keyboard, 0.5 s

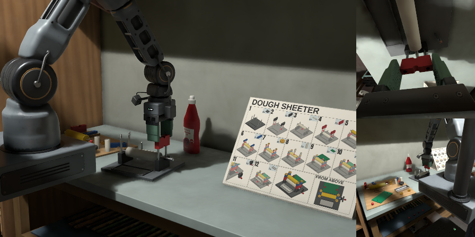R -53 366 1419, 0 100 0, 52 0 85, 60. Base. Camera 483, 0 22 98, 100 0 0

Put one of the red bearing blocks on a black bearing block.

> f31 z11
